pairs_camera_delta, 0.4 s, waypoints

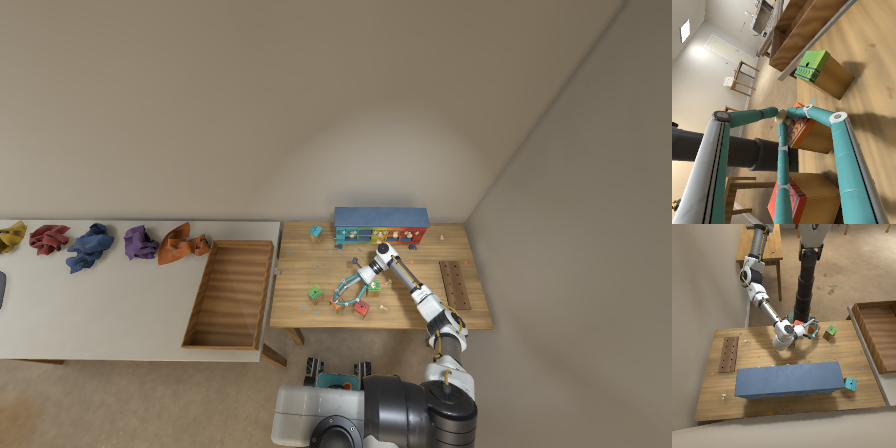R 2 326 1139, -77 64 1, 30 34 89, 14, tips 0 -16 199, 11 4 199, -11 5 198. Base. Camera 2040, 0 -55 -84

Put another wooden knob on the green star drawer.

position x=+0 y=+1 z=+2 rotation rx=+0.1 ry=+0.2 rz=-0.1 grip=-13 thumb thumb_x=+0 thumb_y=+10 thumb_z=-3 index index_x=-3 index_y=-5 index_z=-2 middle middle_x=+2 middle_y=-4 middle_z=-1 | base forward=+0 left=+0 turn_left=+0.0
